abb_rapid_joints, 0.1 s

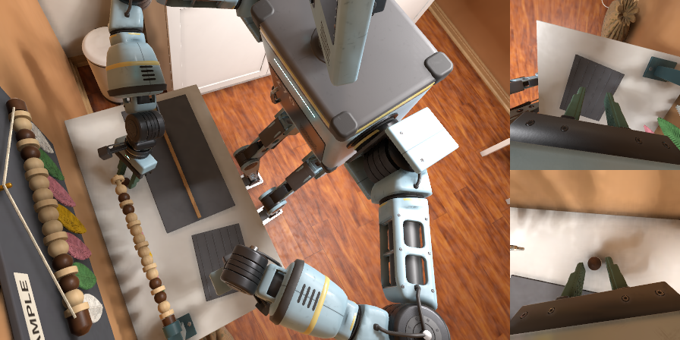R joints 122 24 -126 101 -121 46 -100, 560 -95 28, 44 13 -89, 25 -97 -2, 38. L joints 118 58 -102 115 -91 83 -39, 444 281 107, -1 1 -100, 99 -10 -1, 36. Torso joints 436. Base. Camera 549 265 919, -34 -22 -92, -84 51 19
T_ROB_R: MoveAbsJ [121.7,23.7,-125.5,101.0,-120.7,46.4,-99.5], vmax, fine, tool0;
T_ROB_R: g_MoveTo 38.0;
T_ROB_L: MoveAbsJ [117.6,58.0,-101.6,115.3,-91.2,82.6,-38.7], vmax, fine, tool0;
T_ROB_L: g_MoveTo 35.6;
Set_torso [435.8];
Set_base [0.0,0.0,0.0];

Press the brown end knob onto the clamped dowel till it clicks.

T_ROB_R: MoveAbsJ [120.4,22.9,-125.6,98.9,-121.0,45.6,-99.9], vmax, fine, tool0;
